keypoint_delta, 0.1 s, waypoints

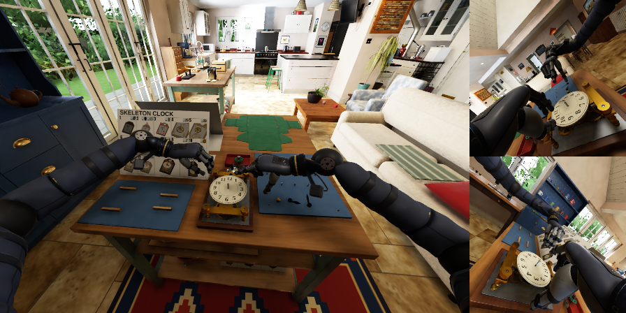R 57 374 363, -48 87 15, -83 -50 26, 69, tips 16 -10 124, 16 106 124, 6 43 77, -10 40 66, -21 39 60. L -103 373 416, 50 86 1, -86 50 -3, 15, tips 15 -32 124, 24 -61 125, 6 -62 125, -10 -40 66, -22 -39 59. Base. Camera 513, 0 60 80, 100 0 0

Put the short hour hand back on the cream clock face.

R500501500504502499496497501t500498499i500500500m500500498r500500500l500500500 L500500501504499498496503497t500500500i500501500m500500500r500499499l500500500 B500500500
